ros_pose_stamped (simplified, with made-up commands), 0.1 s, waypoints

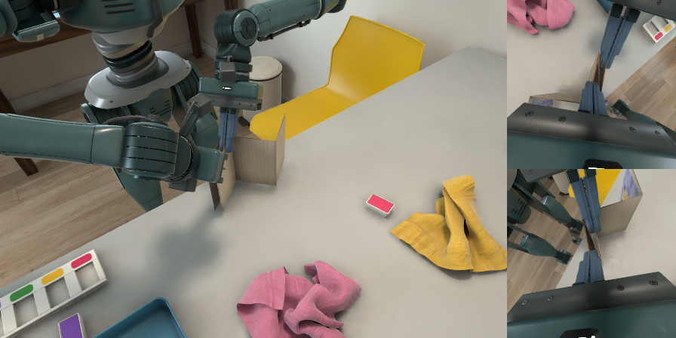R 438 -109 127, -34 55 -76, 85 52 -1, 1. L 420 -51 132, 28 -44 -85, -85 -53 -1, 0. Base. Camera 824 -323 554, -54 45 -71, 67 74 -4
right_pose: {position: {x: 0.4376, y: -0.1088, z: 0.1271}, orientation: {x: -0.460, y: -0.819, z: -0.164, w: 0.301}}
right_gripper: {position: 0.0006}
left_pose: {position: {x: 0.4196, y: -0.0507, z: 0.1324}, orientation: {x: 0.841, y: -0.468, z: 0.241, w: 0.129}}
left_gripper: {position: 0.0004}
base: {forward: 0.0000, left: 0.0000, turn_left: 0.000}

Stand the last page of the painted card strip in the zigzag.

right_pose: {position: {x: 0.4465, y: -0.1057, z: 0.1277}, orientation: {x: -0.437, y: -0.831, z: -0.161, w: 0.304}}
right_gripper: {position: 0.0001}
left_pose: {position: {x: 0.4175, y: -0.0568, z: 0.1336}, orientation: {x: 0.852, y: -0.444, z: 0.246, w: 0.128}}
left_gripper: {position: 0.0000}
base: {forward: -0.0003, left: 0.0000, turn_left: 0.000}
